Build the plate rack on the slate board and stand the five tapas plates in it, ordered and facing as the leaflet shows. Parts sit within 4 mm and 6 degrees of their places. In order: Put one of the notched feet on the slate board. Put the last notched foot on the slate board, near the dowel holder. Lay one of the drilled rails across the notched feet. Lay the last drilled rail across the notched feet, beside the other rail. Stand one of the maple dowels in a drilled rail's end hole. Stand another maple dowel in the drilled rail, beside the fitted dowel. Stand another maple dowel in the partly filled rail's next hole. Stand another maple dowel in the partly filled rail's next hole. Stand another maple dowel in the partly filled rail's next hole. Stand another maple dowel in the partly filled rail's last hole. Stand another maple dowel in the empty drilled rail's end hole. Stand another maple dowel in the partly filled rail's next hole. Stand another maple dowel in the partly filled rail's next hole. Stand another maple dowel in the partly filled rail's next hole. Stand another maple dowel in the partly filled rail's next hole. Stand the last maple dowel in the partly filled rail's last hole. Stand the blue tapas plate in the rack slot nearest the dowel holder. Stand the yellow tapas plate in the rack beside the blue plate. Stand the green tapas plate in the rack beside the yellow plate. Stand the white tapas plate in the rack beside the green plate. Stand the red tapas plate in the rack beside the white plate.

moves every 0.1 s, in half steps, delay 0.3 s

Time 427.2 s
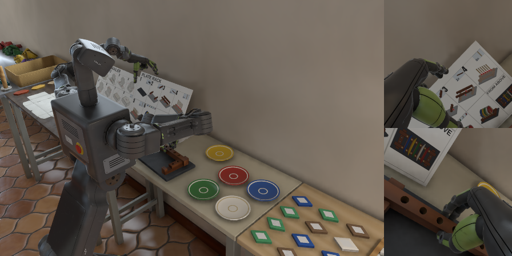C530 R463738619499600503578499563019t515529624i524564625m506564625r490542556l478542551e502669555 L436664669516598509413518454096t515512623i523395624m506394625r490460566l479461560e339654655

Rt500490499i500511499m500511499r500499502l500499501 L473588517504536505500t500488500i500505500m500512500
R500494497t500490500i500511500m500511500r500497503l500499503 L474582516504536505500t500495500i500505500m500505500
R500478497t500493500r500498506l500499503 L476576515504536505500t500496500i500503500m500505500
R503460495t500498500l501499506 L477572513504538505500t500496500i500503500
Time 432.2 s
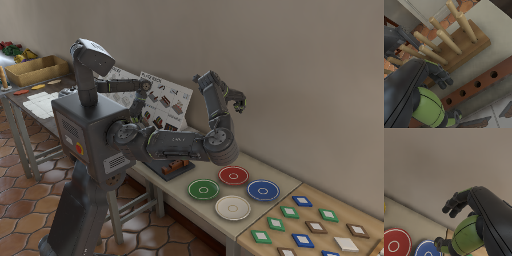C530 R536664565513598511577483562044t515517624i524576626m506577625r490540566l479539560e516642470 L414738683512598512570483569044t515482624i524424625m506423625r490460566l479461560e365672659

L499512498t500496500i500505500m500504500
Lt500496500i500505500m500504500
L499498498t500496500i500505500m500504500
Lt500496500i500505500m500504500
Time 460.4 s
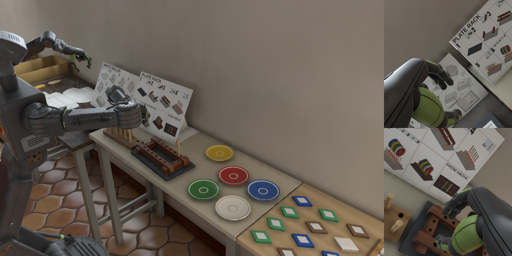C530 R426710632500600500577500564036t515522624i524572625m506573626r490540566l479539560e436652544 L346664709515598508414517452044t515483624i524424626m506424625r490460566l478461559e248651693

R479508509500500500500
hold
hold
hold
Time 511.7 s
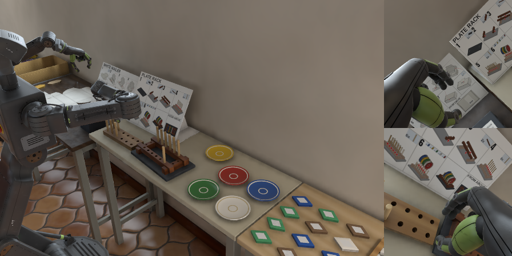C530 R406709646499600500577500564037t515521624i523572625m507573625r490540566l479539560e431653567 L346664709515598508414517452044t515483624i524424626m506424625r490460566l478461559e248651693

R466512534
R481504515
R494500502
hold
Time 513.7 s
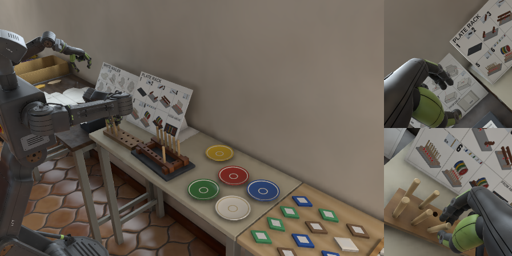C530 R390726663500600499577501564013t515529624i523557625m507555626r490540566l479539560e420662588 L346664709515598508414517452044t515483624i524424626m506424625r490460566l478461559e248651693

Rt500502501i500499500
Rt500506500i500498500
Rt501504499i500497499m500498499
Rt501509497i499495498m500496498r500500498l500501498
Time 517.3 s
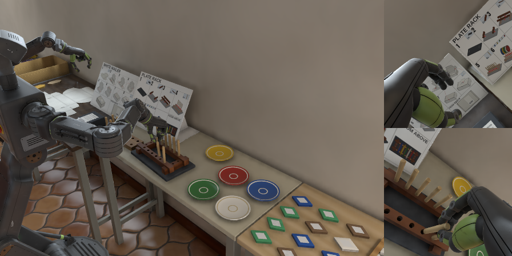C530 R455709593500600499577500564004t515531624i524552625m506548624r490541560l478540554e425655502 L347664709515598508414517452044t515483624i524424626m506424625r490460566l478461559e248651693

R497498500
hold
R497498500
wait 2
R503506500500500503500
R507512502497500503500
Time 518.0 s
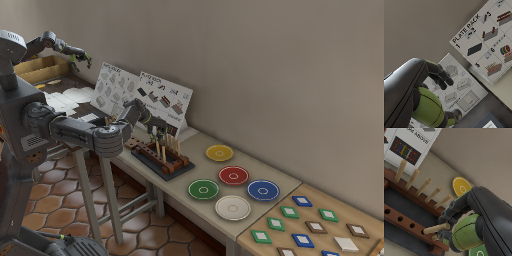C530 R455709594500600499577500564004t515531624i524552625m506548624r490541560l478540554e425655502 L347664709515598508414517452044t515483624i524424626m506424625r490460566l478461559e248651693

R506514501497500503500
R502514499
R499514498
R497514497
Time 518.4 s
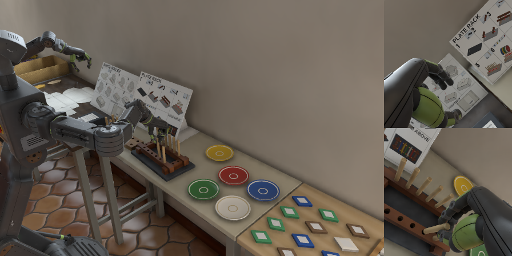C530 R456711594499600498577502564004t515531624i524552625m506548624r490541560l478540554e426655503 L346664709515598508414517452044t515483624i524424626m506424625r490460566l478461559e248651693

R499516498
R499518498
R499518498
R499516498
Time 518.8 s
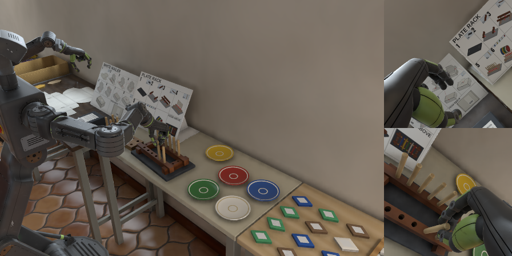C530 R456715594498600498577503564004t515531624i524552625m506548624r490541560l478540554e426655503 L347664709515598508414517452044t515483624i524424626m506424625r490460566l478461559e248651693

hold
R497502500
hold
hold
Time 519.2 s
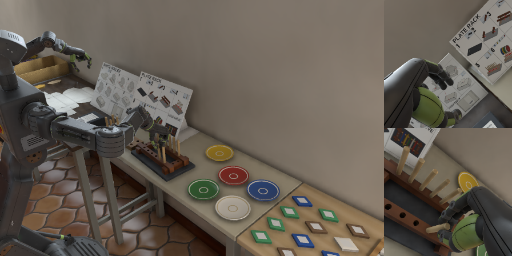C530 R456719594498600498577502564004t515531624i524551625m506548624r490541560l478540554e426656504 L347664709515598508414517452044t515483624i524424626m506424625r490460566l478461559e248651693

R499498498t500503499i500498499
Rt500501500i500499500
Rt500499500i500501500m500501500
Rt500497500i500503500m500504500
Rt500495500i500505500m500506500
R499494498t500485500i500517500m501521501r500500502l500500502
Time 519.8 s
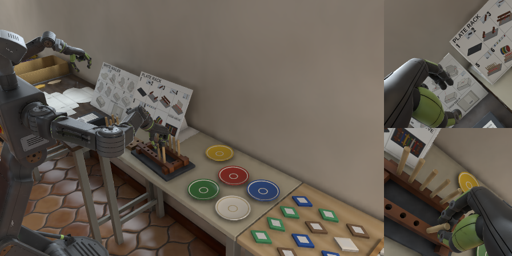C530 R456719594498600498577503564004t515530624i524552625m506548624r490541560l478540554e426657504 L347664709515598508414517452044t515483624i524424626m506424625r490460566l478461559e248651693

R499476498t500490500i500518500m500522501r500498503l500499504
R494458502t500497500m500516501r500498503
R476452525502504499500t500503500r500499503l501499503
R455456550500508500500e522484549 Le503500500
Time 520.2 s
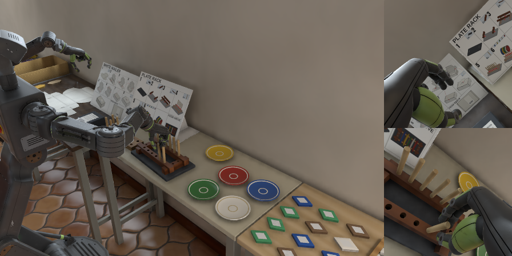C530 R456718594498600498577503564019t515524624i524559625m507556624r490541560l478540555e426657504 L347664709515598508414517452044t515483624i524424626m506424625r490460566l478461559e248651693

R442466568499510498500e531482575
R436476579499512498500r500501501e533486587
R432484582500512500500e529488601 L497498500
R431486580500512500500r500501501
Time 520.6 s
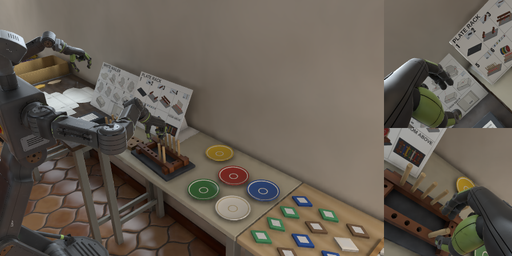C530 R451710600498600499579502562036t515521624i524572625m507572625r490539564l479539559e428654508 L347664709515598509414517452044t515483624i524424626m506424625r490460566l478461559e248651693

R431490580502512499500
R431496580502512499500
R432498582500512500500
R432500582500512500500
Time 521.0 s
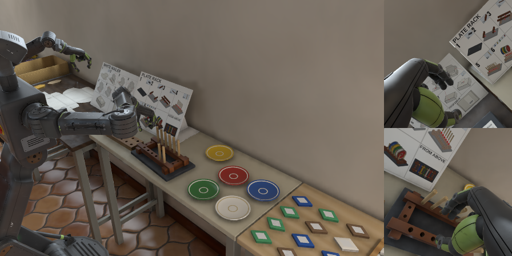C530 R437706618499600499584502554036t515521624i524572625m507572625r491540565l479539559e435651529 L346664709515598508414517452044t515483624i524424626m506424625r490460566l478461559e248651693

R431504580500512500500
R431506580502512499500
R434510580502512499500
R436514579502510499500
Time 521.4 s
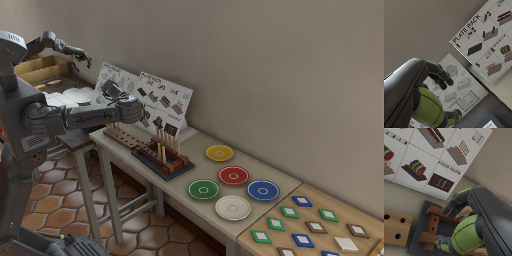C530 R423706636499600499589501546036t515521624i524572625m507572625r491540566l479539559e434651555 L346664709515598508414517452044t515483624i524424626m506424625r490460566l478461559e248651693

R434518578502510499500
R434520578502512499500
R434522578502512499500
R439522574502510499500
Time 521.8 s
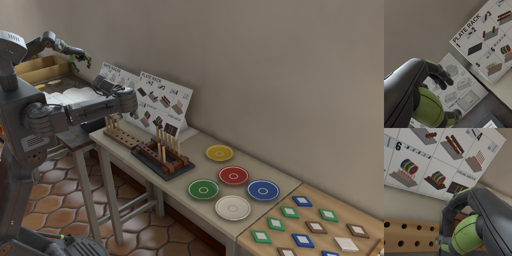C530 R408708655499600499592501538036t515521624i524572625m507572625r491540566l479539559e426652580 L346664709515598508414517452044t515483624i524424626m506424625r490460566l478461559e248651693

R452518558503508500500
R467514538503506500500
R484506516
R496500501
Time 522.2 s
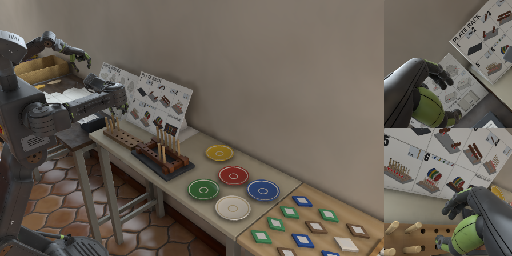C530 R394713672500600499595500530036t515521624i524572625m507572625r491540566l479539559e410656599 L346664709515598508414517452044t515483624i524424626m506424625r490460566l478461559e248651693

R500498497500500500500
R500498497
hold
hold
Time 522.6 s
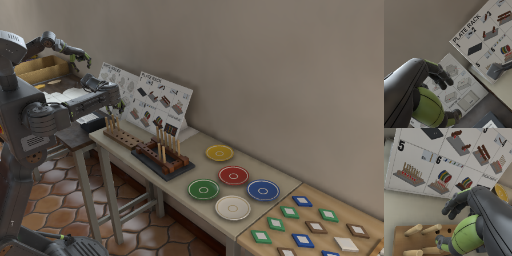C530 R390716678500600500596500527036t515521624i524572625m507572625r491540566l479539559e404658604 L346664709515598508414517452044t515483624i524424626m506424625r490460566l478461559e248651693

hold
R502496496
R503496495
hold
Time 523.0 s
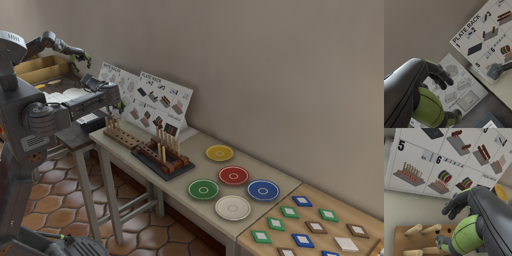C530 R390716678500600500596500527036t515521624i524572625m507572625r491540566l479539559e404658605 L346664709515598508414517452044t515483624i524424626m506424625r490460566l478461559e248651693

hold
hold
R497514497t500505500i499496500m500495500
R497530497e494530502
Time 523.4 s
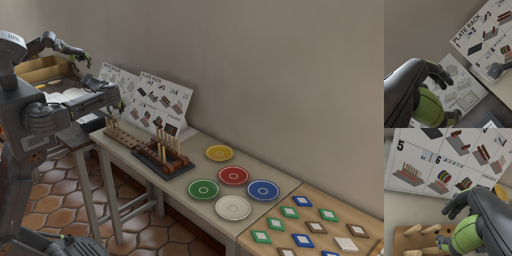C530 R390715678500600500596500527036t515521624i524572625m507572625r491540566l479539559e405657604 L346664709515598508414517452044t515483624i524424626m506424625r490460566l478461559e248651693

R499534498t500505500i500496500m500495500e494544499
R500528497501500502500t500504500i500496500m500495500e496538498
R500524497t500504500i500496500m500495500e494522502
R500522497t500504500i500496500m500495500
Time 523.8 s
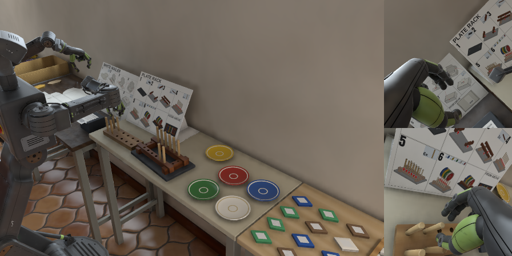C530 R390719678500600500596500527029t515525624i523569625m507568625r491540566l479539559e404660604 L346664709515598508414517452044t515483624i524424626m506424625r490460566l478461559e248651693

R499512496500500500500t500504500i500496500m500495500
R499502496t500504500i500496500m500495500
Rt500504500i500495500m500495500
Rt500505500i500495500m500494500
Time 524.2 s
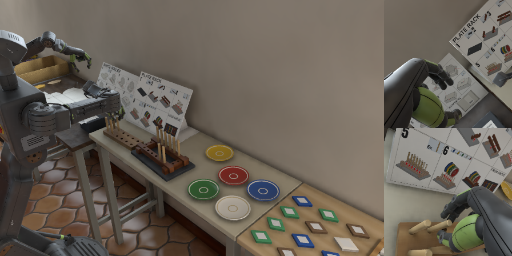C530 R390726678499600500596501527018t515530624i524564625m507562625r491540566l479539559e404666604 L346664709515598508414517452044t515483624i524424626m506424625r490460566l478461559e248651693

Rt500505500i500495500m500494500
Rt499500500i500495500m500499500
Ri500495500
Ri500495500
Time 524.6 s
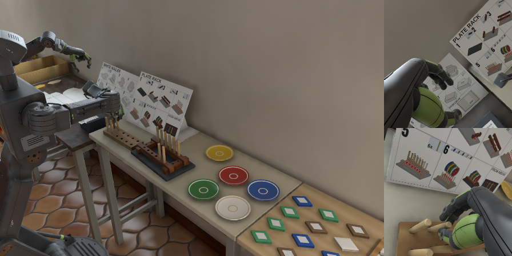C530 R390726678500600500596501527008t516534625i524558625m507556626r491540566l479539559e404666604 L346664709515598508414517452044t515483624i524424626m506424625r490460566l478461559e248651693

Rt500505499i500499500m499496499
R500496497t501510498i499499499m499495498r499500498l500500499
Rr499500497l500500497
Rt500507498i499498499m500495498
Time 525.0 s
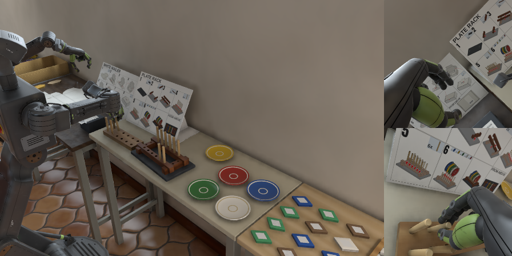C530 R390726678500600500596501527006t515533625i524553626m507556626r491540566l479539559e404666604 L346664709515598508414517452044t515483624i524424626m506424625r490460566l478461559e248651693

R500492497r500500497l500500497
R500476497t500505498m500495498l500501498
R501456494r500501498
R511446478500498500500
